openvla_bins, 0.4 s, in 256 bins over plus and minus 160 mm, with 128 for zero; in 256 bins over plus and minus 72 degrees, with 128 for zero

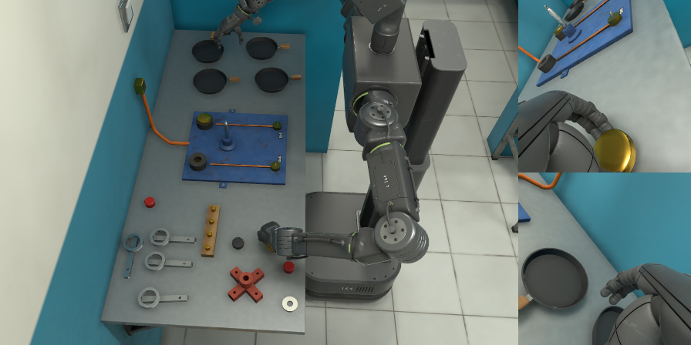R -107 -474 1790, 0 59 81, -98 16 -13, 68, tips 13 -1 105, 20 80 105, 5 80 105, -8 34 55, -18 33 50. L 44 205 1426, 0 60 80, 45 72 -53, 40, tips 13 -12 105, 20 -65 105, 5 -65 105, -9 -34 54, -18 -33 49. Base. Camera 1279, 0 -59 -81

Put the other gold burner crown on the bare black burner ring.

128 128 128 128 128 128 214 128 128 128 128 128 128 128 128 128 128 128 128 128 128 128 113 101 122 128 123 122 78 128 124 127 128 132 127 128 132 127 128 128 127 128 128 126 128 128 128
